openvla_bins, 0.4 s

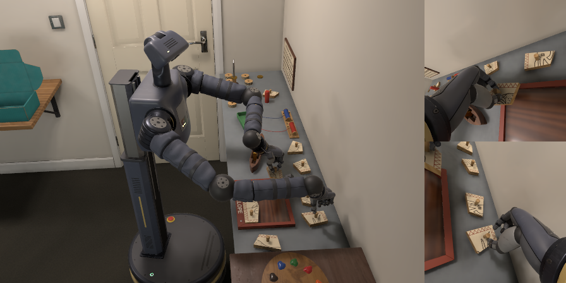R 410 258 1555, 5 82 57, 63 -47 62, 15, tips 15 26 124, 15 68 126, 6 43 74, -10 41 66, -22 39 59. L 273 119 1724, 9 80 59, -88 34 -34, 1, tips 15 -36 124, 16 -58 125, 6 -45 63, -10 -43 56, -22 -42 51. Base. Camera 1976, -5 -82 -57

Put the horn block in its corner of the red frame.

128 128 128 128 128 128 38 128 128 128 128 128 128 128 128 128 128 128 128 128 128 128 127 155 126 128 126 126 0 128 128 128 128 128 128 128 128 128 128 128 128 128 128 128 128 128 128
